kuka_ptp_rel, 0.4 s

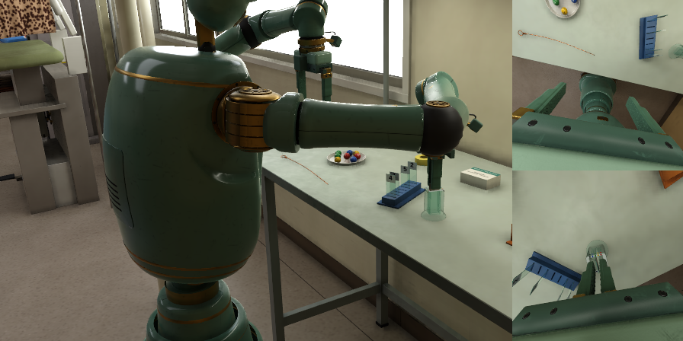R joints 95 40 -86 94 -130 110 -140, 538 -209 86, 0 0 -100, -37 -93 0, 10. L joints 117 29 -81 113 -112 123 -136, 403 85 255, 0 0 -100, 0 -100 0, 110. Torso joints 263. Camera -319 -1151 577, 38 86 -33, 90 -43 -7

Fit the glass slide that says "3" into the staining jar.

R: PTP_REL {A1 3.43, A2 -0.07, A3 -0.15, A4 -0.16, A5 1.34, A6 2.74, A7 -1.42}
R: GRIP(22.0)
